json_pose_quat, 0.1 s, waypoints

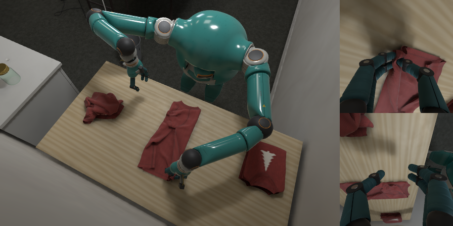R 368 -229 142, -1 14 -99, -100 0 1, 51, tips 0 -35 145, 12 34 147, -12 34 147. L 675 102 28, 17 -18 -97, 33 -92 23, 0, tips 0 8 143, 12 -9 145, -12 -9 145. Base. Camera 818 139 950, -41 -18 -90, -43 90 1
{"right": {"position": [0.368, -0.229, 0.142], "rotation": [0.048, -0.705, 0.705, 0.053], "gripper": 0.051, "thumb": [0.000, -0.035, 0.145], "index": [0.012, 0.034, 0.147], "middle": [-0.012, 0.034, 0.147]}, "left": {"position": [0.675, 0.102, 0.028], "rotation": [0.104, 0.977, 0.175, 0.067], "gripper": 0.000, "thumb": [0.000, 0.008, 0.143], "index": [0.012, -0.009, 0.145], "middle": [-0.012, -0.009, 0.145]}, "base": [0.000, 0.000, 0.000]}

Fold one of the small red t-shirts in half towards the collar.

{"right": {"rotation": [0.046, -0.705, 0.706, 0.050], "thumb": [0.000, -0.033, 0.145], "index": [0.012, 0.035, 0.147]}, "left": {"thumb": [0.000, 0.002, 0.141], "index": [0.012, -0.003, 0.143], "middle": [-0.012, -0.003, 0.143]}}
